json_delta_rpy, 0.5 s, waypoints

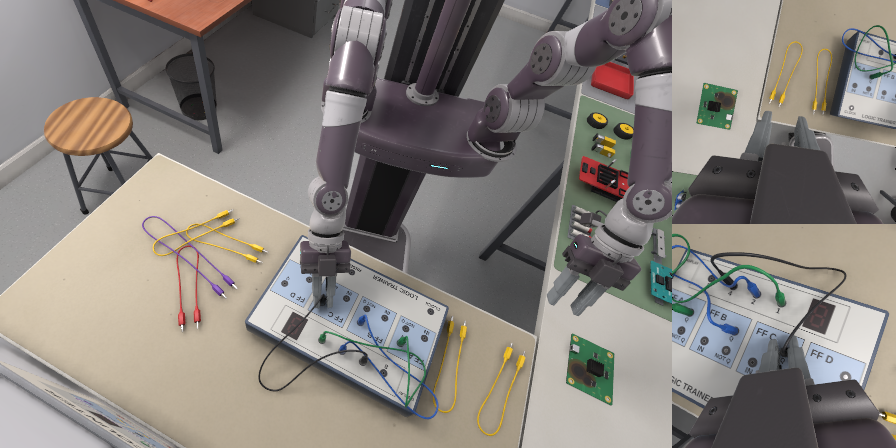R 538 -134 73, 56 17 -81, 28 -96 0, 15. L 485 300 204, 41 -9 -91, -21 -98 0, 35. Base. Camera 844 -139 806, -56 -1 -83, -20 97 12

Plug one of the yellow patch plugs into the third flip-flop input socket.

{"right": {"position": {"x": -5.3, "y": -1.1, "z": 7.1}, "rotation": {"roll": -0.2, "pitch": 0.1, "yaw": 0.0}, "grip": 0.25}, "left": {"position": {"x": -0.1, "y": -0.3, "z": -0.7}}, "base": {"forward": 0.0, "left": 0.9, "turn_left": 0.0}}
